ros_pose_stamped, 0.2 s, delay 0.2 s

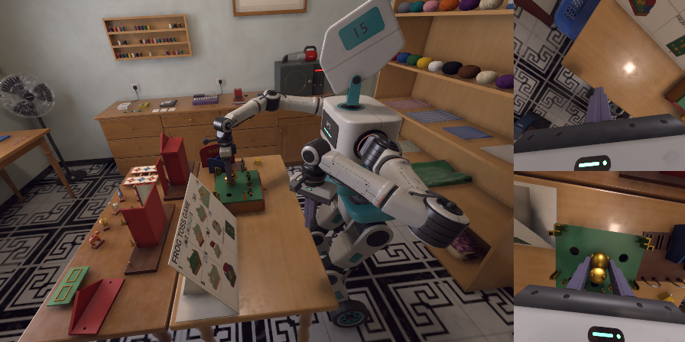R 575 -63 131, 0 0 -100, 5 -100 0, 43. L 290 341 194, 0 0 -100, 76 -64 0, 0. Base. Camera 458 908 759, -1 -85 -53, -100 4 -5
right_pose: {position: {x: 0.5749, y: -0.0633, z: 0.1314}, orientation: {x: -1.000, y: -0.026, z: 0.001, w: 0.000}}
right_gripper: {position: 0.0429}
left_pose: {position: {x: 0.2903, y: 0.3407, z: 0.1935}, orientation: {x: 0.907, y: 0.422, z: 0.000, w: 0.000}}
left_gripper: {position: 0.0000}
base: {forward: 0.0000, left: 0.0000, turn_left: 0.000}

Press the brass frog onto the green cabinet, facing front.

right_pose: {position: {x: 0.5692, y: -0.0627, z: 0.1196}, orientation: {x: -1.000, y: -0.031, z: 0.001, w: 0.000}}
right_gripper: {position: 0.0330}
left_pose: {position: {x: 0.2898, y: 0.3409, z: 0.1935}, orientation: {x: 0.907, y: 0.422, z: 0.000, w: 0.000}}
